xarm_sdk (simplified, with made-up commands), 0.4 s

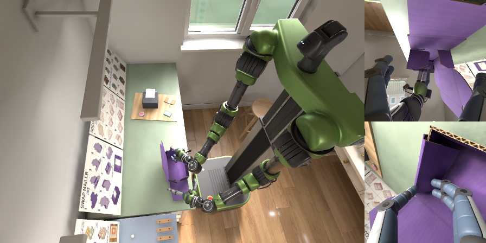R 471 -92 63, 37 -47 -80, -31 75 -58, 26, tips 0 -22 146, 12 20 147, -12 21 147. L 430 125 71, 12 -81 -58, 99 7 10, 126, tips 0 103 127, 12 -72 147, -12 -72 146. Base. Camera 591 453 1387, -15 -51 -85, -98 18 6
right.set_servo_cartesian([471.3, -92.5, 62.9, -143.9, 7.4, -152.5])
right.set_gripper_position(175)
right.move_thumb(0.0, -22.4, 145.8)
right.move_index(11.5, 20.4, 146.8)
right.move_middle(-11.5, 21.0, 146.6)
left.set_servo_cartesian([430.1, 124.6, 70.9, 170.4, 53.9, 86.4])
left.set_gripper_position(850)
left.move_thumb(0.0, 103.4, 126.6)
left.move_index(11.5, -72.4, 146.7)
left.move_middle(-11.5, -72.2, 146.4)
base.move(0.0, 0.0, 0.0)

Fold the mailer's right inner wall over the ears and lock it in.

right.set_servo_cartesian([470.7, -94.1, 56.8, -144.6, 6.9, -152.4])
right.set_gripper_position(73)
right.move_thumb(0.0, -15.2, 144.4)
right.move_index(11.5, 20.3, 145.8)
right.move_middle(-11.5, 20.8, 146.7)
left.set_servo_cartesian([425.8, 104.3, 60.1, 170.4, 53.9, 88.4])
left.move_thumb(0.0, 103.9, 126.1)
left.move_index(11.5, -72.1, 146.6)
left.move_middle(-11.5, -72.3, 146.3)
base.move(0.1, 0.0, 0.0)
